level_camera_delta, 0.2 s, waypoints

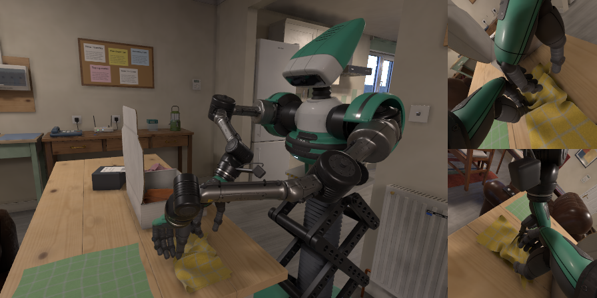R -32 340 586, -1 100 0, -81 -1 -58, 32, tips 15 24 124, 21 70 125, 4 70 125, -12 71 121, -27 73 109. L -100 378 542, 0 100 1, 47 1 -88, 0, tips 14 -40 124, 21 -51 126, 4 -51 125, -13 -47 122, -28 -49 109. Base. Camera 1205, 1 21 98, 100 -3 0

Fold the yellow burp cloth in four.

R502498502500489500501t500499500i500500500m500500500r500500500l500500500 L500500500500499500500t506464480i497522489m501510494r500500500l500499500 B500500500
